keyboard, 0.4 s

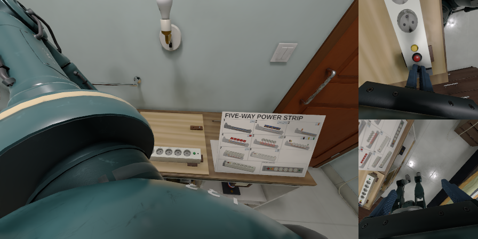R 381 163 4, 0 100 0, 68 0 -73, 110. L -244 525 329, 0 100 0, -51 0 -86, 8. Base. Head 47 45. Camera 600, 0 70 71, 100 0 0

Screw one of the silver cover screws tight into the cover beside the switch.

L> a1 s2 q11 z15
